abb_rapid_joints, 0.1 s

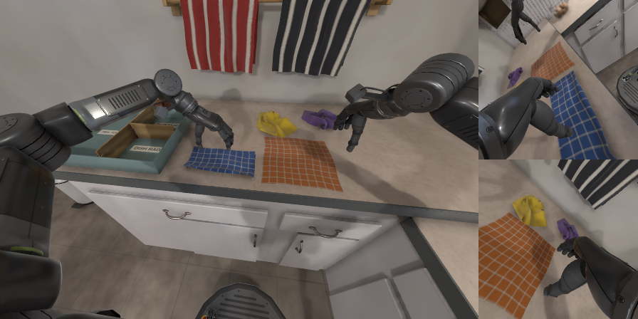R joints 95 55 -72 105 68 -81 45, 531 -247 138, 5 0 -100, 100 7 5, 85, tips 15 -3 125, 22 96 126, 4 97 126, -13 97 122, -27 97 106. L joints 99 45 -90 83 125 -70 -53, 505 158 77, 0 -5 -100, -5 100 -4, 85, tips 15 3 124, 21 -97 125, 4 -97 125, -12 -98 122, -28 -98 106. Torso joints 297. Base. Head 8 42. Camera 94 11 426, 71 10 -70, 14 -99 -1
T_ROB_R: MoveAbsJ [94.7,54.8,-71.7,105.3,67.9,-81.3,45.3], vmax, fine, tool0;
T_ROB_R: g_MoveTo 84.8;
T_ROB_R: Set_thumb [14.5,-3.2,124.7];
T_ROB_R: Set_index [21.5,96.3,125.5];
T_ROB_R: Set_middle [3.8,97.1,125.5];
T_ROB_R: Set_ring [-12.9,97.3,122.0];
T_ROB_R: Set_little [-27.3,96.9,106.1];
T_ROB_L: MoveAbsJ [98.9,45.3,-90.2,83.3,125.0,-69.6,-53.0], vmax, fine, tool0;
T_ROB_L: g_MoveTo 84.9;
T_ROB_L: Set_thumb [14.7,3.1,124.3];
T_ROB_L: Set_index [21.2,-96.9,125.3];
T_ROB_L: Set_middle [3.9,-96.5,125.2];
T_ROB_L: Set_ring [-12.4,-97.6,121.6];
T_ROB_L: Set_little [-28.1,-97.8,105.8];
Set_torso [297.1];
Set_base [0.0,0.0,0.0];
Set_head [8.0,41.9];

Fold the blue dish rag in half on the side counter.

T_ROB_R: MoveAbsJ [94.5,54.8,-71.8,105.4,67.7,-81.1,45.4], vmax, fine, tool0;
T_ROB_R: Set_thumb [14.6,-3.1,124.8];
T_ROB_R: Set_index [21.4,95.8,125.5];
T_ROB_R: Set_middle [3.8,96.7,125.5];
T_ROB_R: Set_ring [-12.8,97.5,122.0];
T_ROB_R: Set_little [-27.5,97.4,106.3];
T_ROB_L: MoveAbsJ [96.1,44.7,-91.1,84.2,124.1,-67.0,-55.5], vmax, fine, tool0;
T_ROB_L: Set_thumb [14.8,3.1,124.3];
T_ROB_L: Set_middle [3.9,-96.1,125.2];
T_ROB_L: Set_ring [-12.4,-97.4,121.6];
T_ROB_L: Set_little [-28.1,-97.9,105.8];
Set_torso [299.1];
Set_base [0.0,0.1,0.0];
